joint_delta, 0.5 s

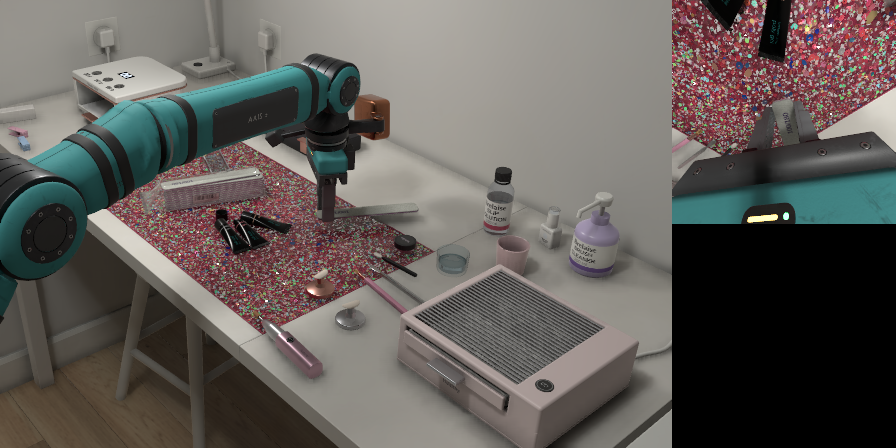R joints -11 47 48 0 85 39, 1062 195 34, 1 0 -100, 48 88 0, 28. Camera 257 -743 722, 57 65 -50, 76 -65 2

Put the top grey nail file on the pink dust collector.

R500499481500521500495
